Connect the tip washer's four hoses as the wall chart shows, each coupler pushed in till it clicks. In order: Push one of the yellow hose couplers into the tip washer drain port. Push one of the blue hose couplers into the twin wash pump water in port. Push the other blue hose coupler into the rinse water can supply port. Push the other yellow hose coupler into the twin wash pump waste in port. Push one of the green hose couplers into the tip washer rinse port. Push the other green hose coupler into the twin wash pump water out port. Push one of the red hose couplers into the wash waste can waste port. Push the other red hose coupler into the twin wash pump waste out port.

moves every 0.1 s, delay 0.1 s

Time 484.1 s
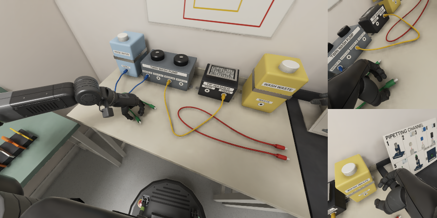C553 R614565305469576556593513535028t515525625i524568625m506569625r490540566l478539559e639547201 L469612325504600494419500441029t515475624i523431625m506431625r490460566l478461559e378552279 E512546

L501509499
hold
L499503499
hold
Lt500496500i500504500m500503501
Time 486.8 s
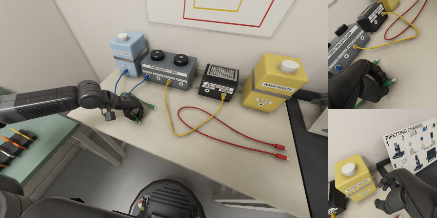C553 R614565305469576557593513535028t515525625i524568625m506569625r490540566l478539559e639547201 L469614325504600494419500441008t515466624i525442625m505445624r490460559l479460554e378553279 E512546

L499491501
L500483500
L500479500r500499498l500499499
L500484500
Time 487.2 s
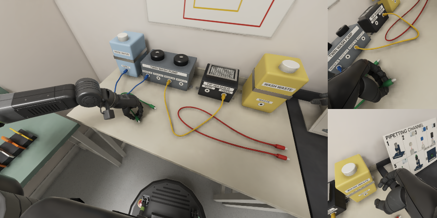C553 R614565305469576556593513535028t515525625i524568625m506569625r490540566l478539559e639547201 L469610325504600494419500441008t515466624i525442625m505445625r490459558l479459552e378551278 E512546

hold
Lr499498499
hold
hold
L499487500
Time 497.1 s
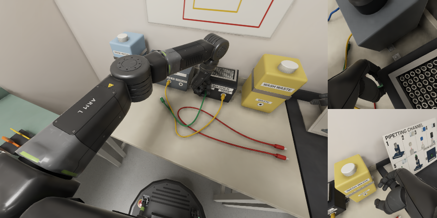C553 R614565306469576556593513534028t515525625i524568625m506569625r490540566l478539559e638547201 L551605354554582481579443478007t511463623i524440626m506442626r490457556l478458551e480548313 E512546

hold
L498499497
hold
hold
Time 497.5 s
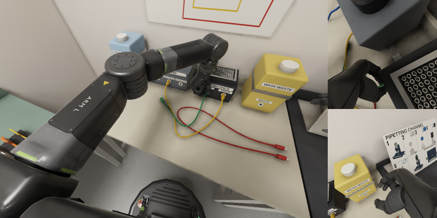C553 R614565305469576556593513535028t515525625i524568625m506569625r490540566l478539559e638547201 L551605353554582482579443478007t512463623i525441626m506442626r490457556l478458551e478548313 E512546

L498498499500500500500
hold
hold
hold
R488502506501501498500 Lt507470486i496519492m499517491
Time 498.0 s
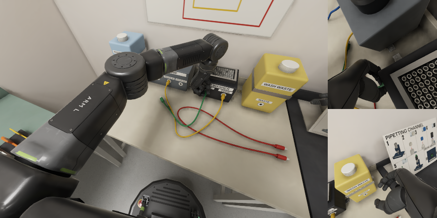C553 R613565305469576556593513534028t515525625i524568625m506569625r490540566l478539559e638547201 L551605353554582482579443478007t512463623i525441626m506442626r490457556l478458551e478548313 E512546

R476506514503501495500 L497497498t505483493i497510495m500508495r500501502l501501502
R462512523504501492500 L489490495t504502499i499497498m501495498r500502506l501501503
R454514529505502491500 L479481492501500500500t503511501i499491499m503489500r500502509l500502505
R447516533504502490500 L462475492505501500500t502512501i500490500m501488501
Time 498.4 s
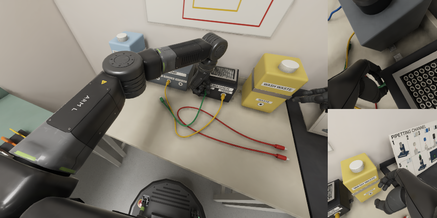C553 R602569313476576560594503533028t515525625i524568625m506569625r490540566l478539559e639544216 L547602352554582482579443477012t515465623i524438625m506438624r490459561l479460554e473546315 E512546

R444517534503502490500e487489588 L450475492509502500500t500510502i500493501m501492501r500501505
R442518535502502490500e477491592 L439477492512503500500m500498500r500500502l501500502
R442517533501501491500e466494588 L436478492513503500500r500500501
R440517531499500492500e458498583 L433479491514503500500
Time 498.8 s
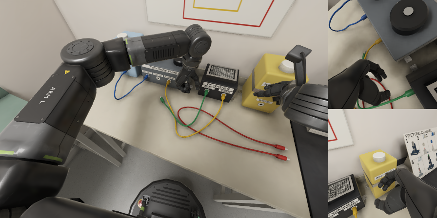C553 R581576326487577563595490531028t515525625i524568625m506569625r490540566l478539559e631540251 L527593350554584492578447467029t515475625i524431626m506431625r490460566l479461558e447540319 E512546

R440517530497500493500e448488576 L433479491513503501500l500500502
R438517528495500493500e439473568 L434479491513503501500e431486484
R437515526493500494500e430461559 L434479492513503501500e433488478
R436514523492499495500e428468549 L433479492514503501500
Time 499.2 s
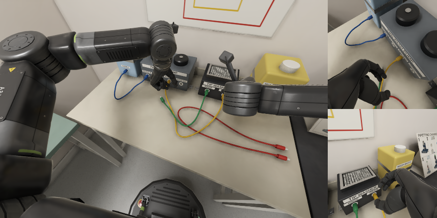C553 R559584337494581558593483532028t515525625i524568625m506569625r490540566l478539559e609532278 L502585347554584506577454455029t515475625i524431626m506431625r490460566l478461559e420535313 E512546

R436513519490499496500e429478539 L434480492513503501500
R435513514488498497500e429487532 L434480491513503502500
R434512509487498497500 L435480491513503502500
R433511505485497499500 L435479492514503502500
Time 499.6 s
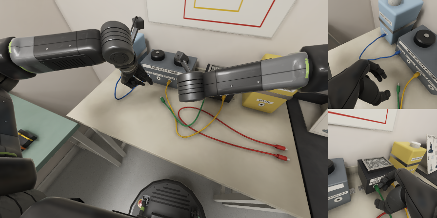C553 R534589343498589546592484536028t515525625i524568625m506569625r490540566l478539559e582526291 L477578345553583519575465445029t515475625i524431626m506431625r490460566l478461559e396534298 E512546

R433511503484497500500e441521518 L436480492514503502500
R434512503482497501500e447537515 L436479492514503503500
R437516503481497501500e446546511 L436480492513503503500
R448520504483498502500e449538505 L439481492512502503500
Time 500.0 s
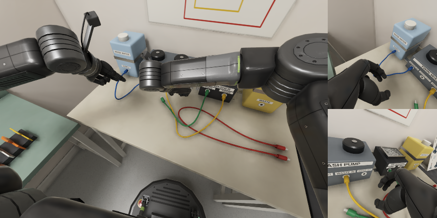C553 R509595344497597524591493542028t515525625i524568625m506569625r490540566l478539559e561538297 L452570342551580532574478436029t515475625i524431626m506431625r490460566l478461559e378540276 E512546

R459521505487498502500 L444482492511502502500
R473519505493499502500 L454484494508501502500
R483515504 L465487495505500501500
R493509502 L480493498
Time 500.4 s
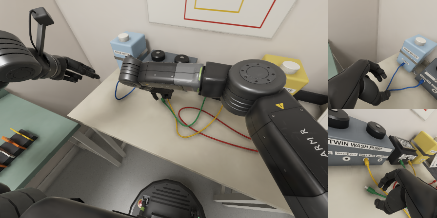C553 R496603346495599511590500543028t515525625i524568625m506569625r490540566l478539559e548546297 L433565341550577540573487433029t515475625i524431626m506431625r490460566l478461559e370547256 E512546

R498503501
hold
L501499499
hold
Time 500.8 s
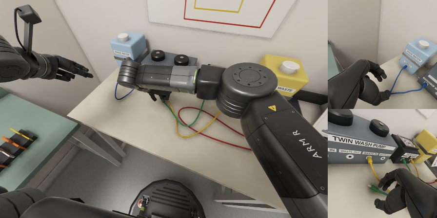C553 R495604346495599511590500544028t515525625i524568625m506569625r490540566l478539559e546546297 L431565341550577540573487433029t515475625i524431626m506431625r490460566l478461559e369547254 E512546

hold
R501498499
R503498499 L502498499
L503498499
R502498498
hold
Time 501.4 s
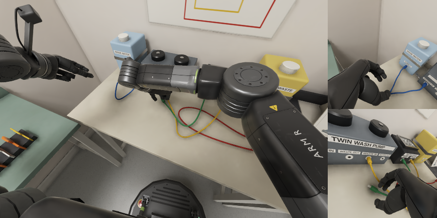C553 R496604346495599511590500544028t515525625i524568625m506569625r490540566l478539559e547546297 L431564341550577540573487433029t515475625i524431626m506431625r490460566l478461559e369547254 E512546

hold
hold
R501503500499500500500
R501508501498500499500
R502512502498501499500e492514500
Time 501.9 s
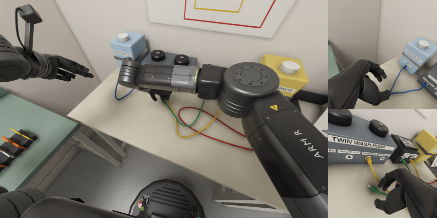C553 R496605346495599511590500543028t515525625i524568625m506569625r490540566l478539559e546547297 L431564341550577540573487433029t515475625i524431626m506431625r490460566l478461559e370547254 E512546

R503513502498501499500e493518500
R508509504498501499500e499515500
R511505505498501499500
R512505505 L501499498
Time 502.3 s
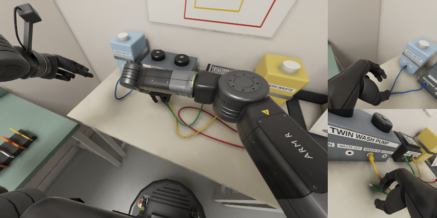C553 R497609347497600507591500543028t515525625i524568625m506569625r490540566l478539559e546551296 L431564341550577540573487433029t515475625i524431626m506431625r490460566l478461559e370547254 E512546

R510508503
R506510501
R503510500
R501509499
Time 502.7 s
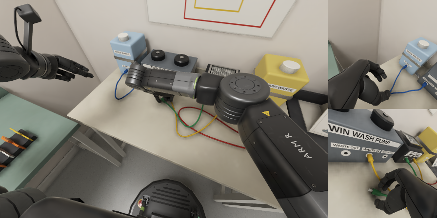C553 R500612349497600507591500542028t515525625i524568625m506568625r490540566l478539559e547553296 L431564340550577540573487433029t515475625i524431626m506431625r490460566l478461559e369547254 E512546

R500506499
hold
Ri499501500
Rt500499499
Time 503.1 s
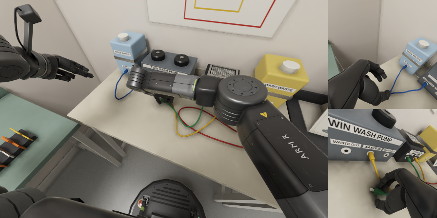C553 R500614349497600507591499542028t515525625i524568625m506568625r490540566l478539559e547554297 L431564340550577540573487433029t515475625i524431626m506431625r490460566l478461559e369547254 E512546

Rt500506499i500495500m500496500
R501502498t500506500
Rt500504500
R500502498t500503500i500495500m500496501
Rt500504500i500495500m500496501
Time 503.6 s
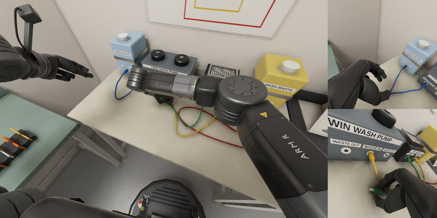C553 R501614349497600507591499542019t515530624i524564625m506565625r490540566l478539559e547554297 L431564340550577540573487433029t515475625i524431626m506431625r490460566l478461559e369547254 E512546

Ri500495500m500496501
Rt500504500i500494500m500496500
Rt500499500i500499500m500496500
Rm500496500
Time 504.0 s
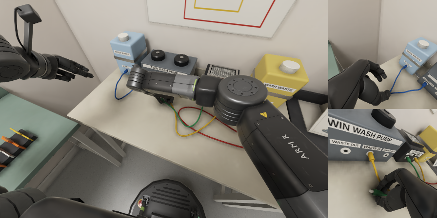C553 R501614349498600507591499542012t515533625i524559626m507560625r490540566l478539559e547554297 L431564340550577540573487433029t515475625i524431626m506431625r490460566l478461559e369547254 E512546

Rt500507498i499495498m500498499
Rt501518494i498489496m499494497r500500497l501500498
Rt503528490i497485495m499490495
Rt503529488i497485494m499489495r500500497l501500497
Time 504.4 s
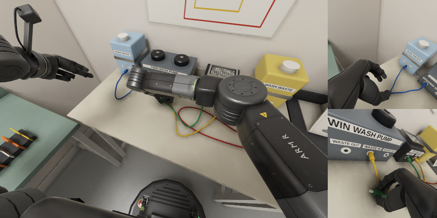C553 R500614349497600507591500542010t515533624i524558625m506558624r490540565l479539558e547554297 L431564340550577540573487433029t515475625i524431626m506431625r490460566l478461559e369547254 E512546

Rr500500497
Ri497484494l501500498
Rm499489495r500500497l500500498
Rt503528488l500500498
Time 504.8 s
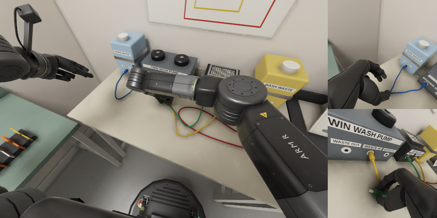C553 R500614349497600507591500542008t515534624i525557626m506558624r490540561l479540555e547554297 L431564340550577540573487433029t515475625i524431626m506431625r490460566l478461559e369547254 E512546

R501499499m499488495r500501497l500500498
hold
Rt503529488r500501497l500501498
hold
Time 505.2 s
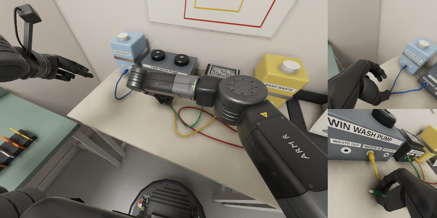C553 R500614349497600507591500542008t515534624i525557626m506558625r490541558l478540553e547554296 L431564340550577540573487433029t515475625i524431626m506431625r490460566l478461559e369547254 E512546

R501499499
Ri495484494r500501499l500501499
hold
hold
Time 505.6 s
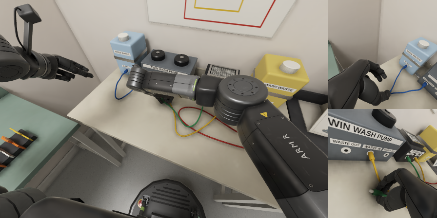C553 R501614349497600507591500542008t515535624i524558626m506558625r490542557l478541551e547554296 L431564340550577540573487433029t515475625i524431626m506431625r490460566l478461559e369547254 E512546

Rm500487494r500501499
Rt503525490i498486494m500490495r500501500
Rt502511496i499497497m500499498r500499504l501498502
Rt500495499i500508499m500508500r500498508l500499504
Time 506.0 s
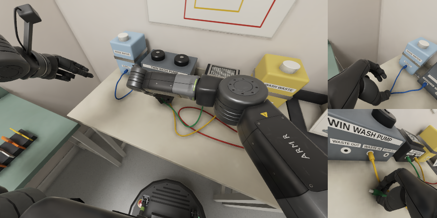C553 R501614349497600507591500542009t515534624i525558626m507558625r490542557l478541552e547554296 L431564340550577540573487433029t515475625i524431626m506431625r490460566l478461559e369547254 E512546

Rt500491500i499511499m500511500r500499506l501498507
Rt500489501i500510500m500511501r500500503
Rt500493501i500509500m499508501r500500502l501499504
Rm499506501r500500502
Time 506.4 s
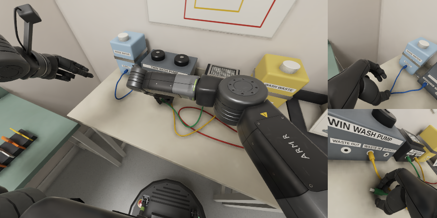C553 R500614349497600507591500542029t515525624i524568625m506569625r490541563l479539559e547554296 L431564340550577540573487433029t515475625i524431626m506431625r490460566l478461559e370547254 E512546

Rm500504501l500500501
Rt500501500i500503501r500500502
R502499499t500501500i500502501m501501501
R503500498i500501501
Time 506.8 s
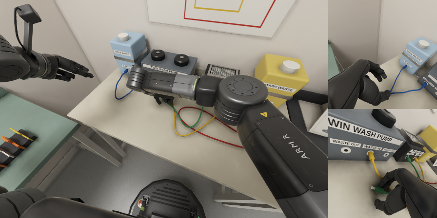C553 R501614349497600507591500542031t515525625i523571625m506571625r490540566l479539560e547554297 L431564340550577540573487433029t515475625i524431626m506431625r490460566l478461559e370547254 E512546

R503501498i501500500m500500501
Ri501499500m500500501
R502502499m500500501
R501503498t500504500i500497500m500498500
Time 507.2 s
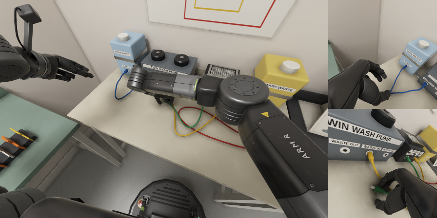C553 R501614349497600507591499542030t515525624i524570625m507570625r490540566l479539560e548554297 L431564340550577540573487433029t515475625i524431626m506431625r490460566l478461559e369547254 E512546

Rt500505500i500495500m500495500
Rt500505500i500495500
Rt500505500i500495500m500496501
R501502499t500505500i500494500m500496501
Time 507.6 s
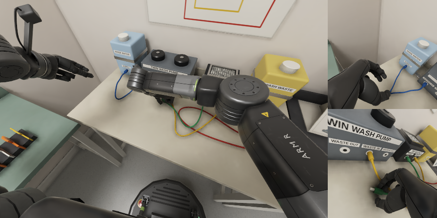C553 R501614348497600507591499542020t515529625i524565626m507565625r490540566l479539560e548554297 L431564341550577540573487433029t515475625i524431626m506431625r490460566l478461559e370547254 E512546

Rt500506500i500494500m500495501
Rt500505500i500494500m500495500
Rm500495500
Rt500504499m499499500
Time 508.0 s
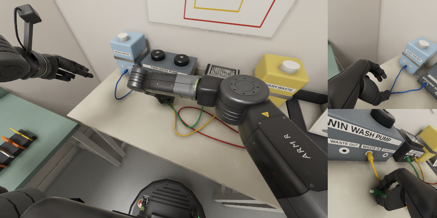C553 R501614349498600507591499542012t515533625i524559626m507560625r490540566l479539560e548554297 L431564340550577540573487433029t515475625i524431626m506431625r490460566l478461559e369547254 E512546

Rt501515495i498492497m499493497r500500498l500500499
Rt502526490i497487495m499488495r500500497l501500497
Rt503531487i497484494m499486494
Rr500500497l501501497
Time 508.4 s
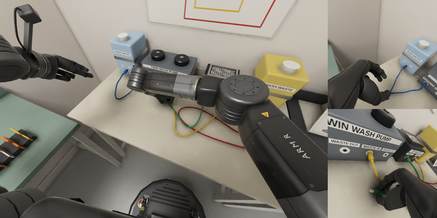C553 R501614349497600507591499542009t515535625i524558626m506558625r490540564l479539557e548554297 L431564340550577540573487433029t515475625i524431626m506431625r490460566l478461559e369547254 E512546

Rm499487494r500500497l501500497
hold
Rr500500497l500500498
hold
Rr499500497l500501498
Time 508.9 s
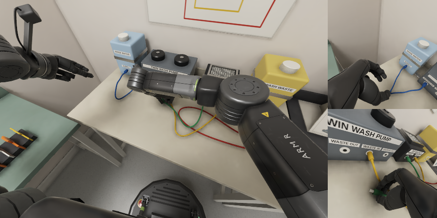C553 R501614349497600507591500542008t515535625i525558626m507558625r491540560l479539554e548554297 L431564340550577540573487433029t515475625i524431626m506431625r490460566l478461559e369547254 E512546

R501497499500501501500
R501489499500503502500
R503482499501509506500r500501498l500501499
R505480498502515510500
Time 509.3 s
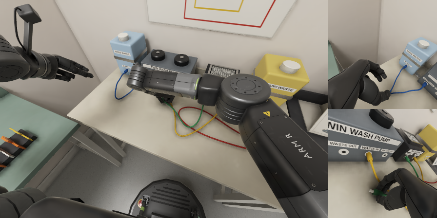C553 R501611348494600508593502538008t515535625i525558626m507558625r490540558l479540552e549552297 L431564340550577540573487433029t515475625i524431626m506431625r490460566l478461559e370547254 E512546

R507481498503520514500
R508482498502522515500i496484494r500502499l500501499
R511483499501523516500e520492501
R514485499500522517500e524486501
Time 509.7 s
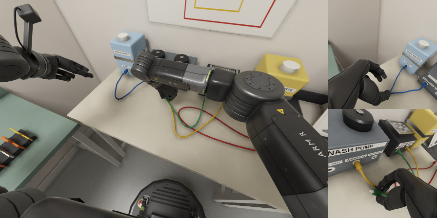C553 R503604348479597514597520511008t515535625i525558626m507558625r490542556l478542551e555551297 L431564340550577540573487433029t515475625i524431626m506431625r490460566l478461559e369547254 E512546

R517489500499522518500e529487500
R520496499498522518500e531492499
R520502501497521518500e531499498
R520504503496521518500
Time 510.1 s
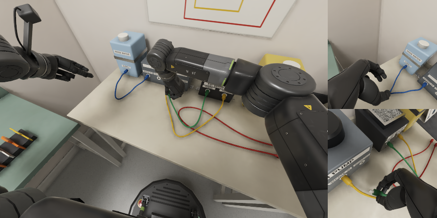C553 R509602349462590521589542482008t515535625i524558626m507558625r490543556l478542551e567547297 L431564340550577540573487433029t515475625i524431626m506431625r490460566l478461559e369547254 E512546

R518505506496518517500
R518506509496515515500
R517506512497509510500
R517506514
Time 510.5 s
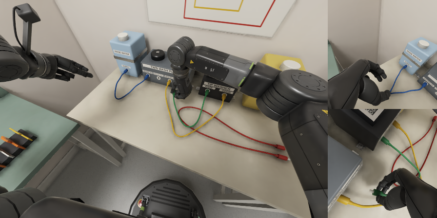C554 R515604353450582526574557463008t515535625i524558626m507558625r490543556l478542551e576552296 L431564340550577540573487433029t515475625i524431626m506431625r490460566l478461559e369547254 E512546

R512504511500501501500
R507502505
hold
hold
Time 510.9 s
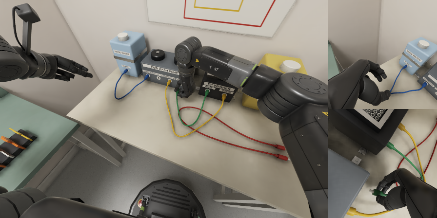C554 R518606356449582526573557462008t515535625i524558626m507558625r490543556l478542551e576552295 L431564340550577540573487433029t515475625i524431626m506431625r490460566l478461559e369547254 E512546

hold
hold
hold
R500499499
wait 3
R502498502499504501500
R503497505498507501500
R504496508497511502500
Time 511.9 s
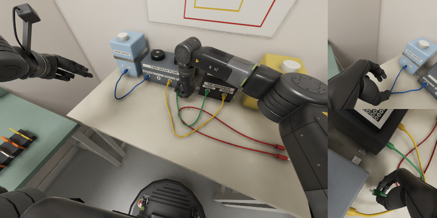C554 R519605356449582527571557460008t515535625i524558626m507558625r490543556l478542551e575552296 L431564340550577540573487433029t515475625i524431626m506431625r490460566l478461559e369547254 E512546

R504495510497511502500
R505496509497509502500
R505497507
R505498507500502500500
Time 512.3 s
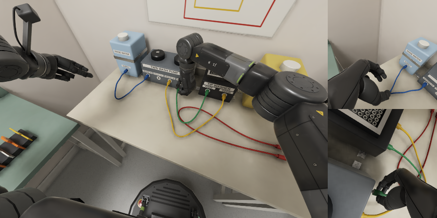C554 R520604360451582530564557449008t515535625i524558626m507558625r490543556l478542551e572552296 L431564340550577540573487433029t515475625i524431626m506431625r490460566l478461559e369547254 E512546

R504498507
R504499507
R503499506
R503499505
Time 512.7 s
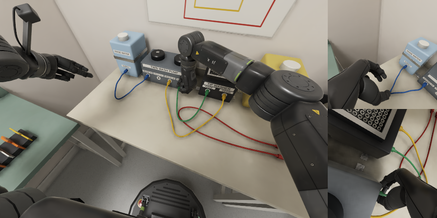C554 R521604363451582530564557448008t514535625i524558626m507559625r490543556l478542551e570551297 L431564340550577540573487433029t515475625i524431626m506431625r490460566l478461559e369547254 E512546

R504498506
R504498506
hold
hold
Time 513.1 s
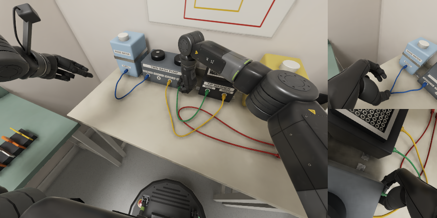C553 R521605364451582529564556448008t513536624i524559626m506560626r490543556l478542551e569551297 L431564340550577540573487433029t515475625i524431626m506431625r490460566l478461559e369547254 E512546

R502498501
R500498496
R498498490502497499500
R495499485502494499500
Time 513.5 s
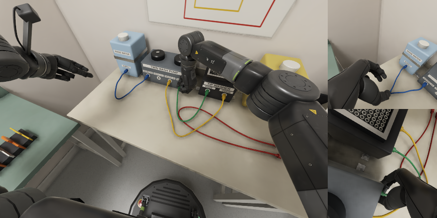C553 R521604363452582530564557448008t513536625i525558626m507560626r490543556l478542551e571551297 L431564340550577540573487433029t515475625i524431626m506431625r490460566l478461559e369547254 E512546

R494499483503491499500
R495499484504490499500
R496499487503491499500
R498499491502494499500
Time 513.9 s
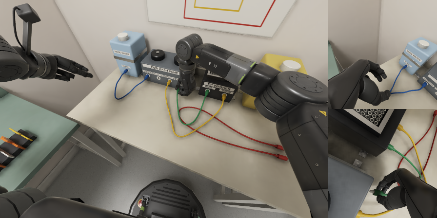C553 R519604357450582528571557459008t513536625i525558626m507560626r490543556l478542551e576552296 L431564340550577540573487433029t515475625i524431626m506431625r490460566l478461559e369547254 E512546

R499499495
R500499498500499500500
hold
hold
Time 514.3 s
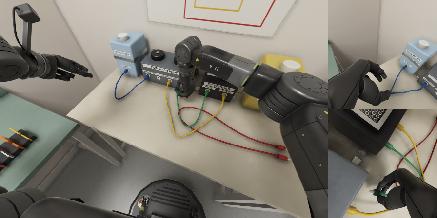C554 R518605356449582527573557462008t513536625i525558626m507560626r490543556l478542551e576552295 L431564340550577540573487433029t515475625i524431626m506431625r490460566l478461559e369547254 E512546

hold
R502498503498504501500
R504498506496508502500
R505499510494511503500
R505499510493512504500
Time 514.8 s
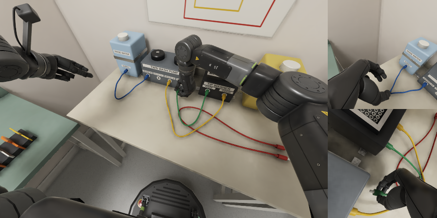C554 R519604358450582527569557456008t513536625i525558626m507560626r490543556l478542551e574552296 L431564340550577540573487433029t515475625i524431626m506431625r490460566l478461559e369547254 E512546

R505499509495509503500
R505498508497506502500
R505498507
R504498507
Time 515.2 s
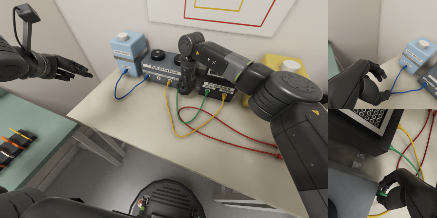C554 R521604361450582527562556445008t513536625i525558626m507560626r490543556l478542551e570552297 L431564340550577540573487433029t515475625i524431626m506431625r490460566l478461559e369547254 E512546

R503499506
R503499506
R504498505
R503498505
